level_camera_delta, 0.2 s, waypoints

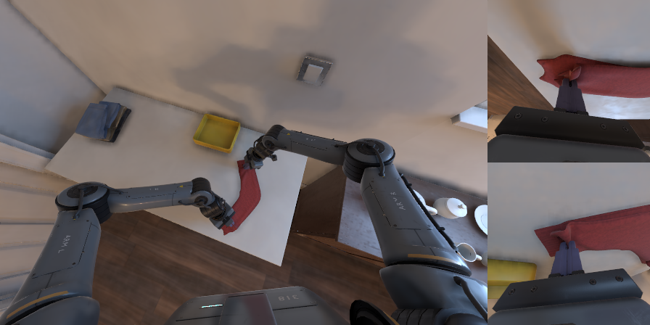R 15 796 287, -37 93 -8, 20 0 -98, 4. L -62 797 13, 27 93 -26, 70 0 72, 3. Base. Head -5 69. Camera 826, 0 93 36, 100 0 0

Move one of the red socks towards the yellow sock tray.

R499507500500500500506 L499506500500500500515 B500500500
